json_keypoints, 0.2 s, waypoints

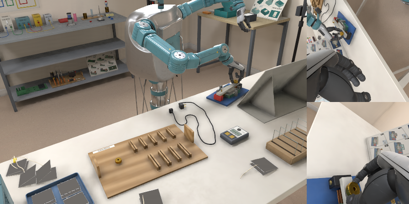R 539 -32 71, 0 0 -100, 88 47 0, 11, tips 12 29 125, 18 64 125, 7 45 70. L 496 368 271, 61 29 -73, 0 93 36, 22, tips 15 -28 124, 24 -65 125, 7 -66 125. Base. Camera 872 -1502 785, -46 74 -50, 87 50 -6
{"right": {"points": [539.5, -32.1, 191.0, 525.7, -39.7, 71.0, 552.8, -25.2, 70.9], "thumb": [12.3, 28.9, 124.7], "index": [18.3, 64.5, 125.5], "middle": [6.8, 44.9, 69.8]}, "left": {"points": [422.2, 334.0, 359.2, 496.0, 388.0, 278.6, 496.0, 348.9, 263.4], "thumb": [15.2, -28.5, 124.3], "index": [23.9, -65.5, 125.4], "middle": [6.8, -65.5, 125.2]}, "base": [0.0, 0.0, 0.000]}

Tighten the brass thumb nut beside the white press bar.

{"right": {"points": [539.2, -32.0, 191.5, 530.1, -37.2, 71.5, 547.8, -27.7, 71.4], "thumb": [18.3, 34.0, 123.1], "index": [15.6, 59.6, 124.0], "middle": [6.8, 44.8, 68.9]}, "left": {"points": [422.1, 334.0, 359.4, 495.9, 387.9, 278.9, 495.9, 349.0, 263.7], "thumb": [15.4, -28.8, 124.4], "index": [23.6, -64.9, 125.4], "middle": [6.8, -65.0, 125.1]}, "base": [0.0, -0.2, 0.000]}
